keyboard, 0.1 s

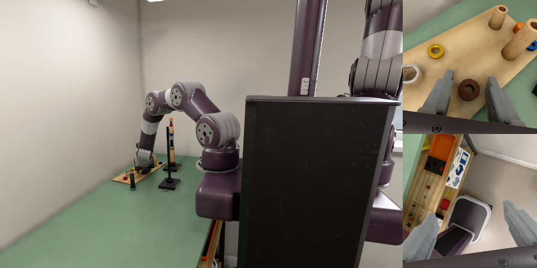R 472 216 739, -30 90 32, 93 20 31, 94. L -310 476 1057, -25 69 68, 94 0 35, 47. Base. Camera 504, 0 25 97, 100 0 0

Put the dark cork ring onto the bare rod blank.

L> f1
